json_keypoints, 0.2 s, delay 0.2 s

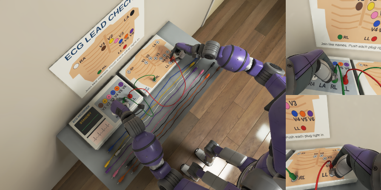R 616 -234 82, 21 53 -82, 93 -37 0, 1, tips 13 34 125, 16 56 126, 7 45 63, -10 44 56. L 652 115 98, 25 -52 -82, -93 -37 -5, 0, tips 14 -35 124, 16 -57 125, 7 -45 63, -10 -43 56. Base. Camera 401 243 1054, 20 -21 -96, -75 -66 -1
{"right": {"points": [590.5, -297.7, 180.7, 606.4, -230.4, 82.1, 625.8, -238.1, 82.2], "thumb": [13.5, 34.4, 124.6], "index": [16.0, 55.8, 125.8], "middle": [6.5, 44.8, 62.8], "ring": [-10.2, 43.6, 55.7]}, "left": {"points": [621.8, 177.3, 196.3, 642.3, 111.4, 97.5, 661.2, 119.1, 98.5], "thumb": [13.8, -35.4, 124.0], "index": [16.2, -57.0, 125.3], "middle": [6.8, -44.6, 62.9], "ring": [-10.0, -43.3, 55.8]}, "base": [0.0, 0.0, 0.000]}

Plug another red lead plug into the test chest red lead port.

{"right": {"points": [590.5, -297.8, 181.0, 606.9, -230.7, 82.4, 625.5, -238.1, 82.4], "thumb": [15.4, 48.0, 120.6], "index": [18.0, 43.5, 121.7], "middle": [6.4, 44.7, 63.4], "ring": [-10.2, 43.6, 55.6]}, "left": {"points": [621.8, 177.3, 196.5, 642.5, 111.6, 97.7, 661.0, 119.0, 98.6], "thumb": [15.9, -46.4, 120.8], "index": [17.3, -47.1, 122.0], "middle": [6.7, -44.6, 62.9], "ring": [-10.0, -42.6, 56.4]}, "base": [0.1, 0.1, 0.000]}
